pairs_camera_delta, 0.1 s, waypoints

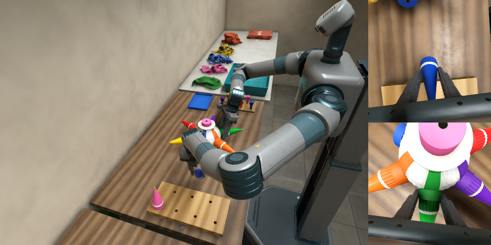R 227 67 1353, -20 81 55, -17 -58 80, 56. L 68 241 1077, 14 69 71, 95 10 -29, 45. Base. Camera 930, -5 -81 -59

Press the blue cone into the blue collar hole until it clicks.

R: position x=+2 y=+9 z=-13 rotation rx=+0.1 ry=+7.9 rz=+5.7 grip=-6 | L: position x=-22 y=-19 z=+40 rotation rx=+14.8 ry=+6.6 rz=+0.0 grip=-3 | base forward=+0 left=+0 turn_left=+0.0
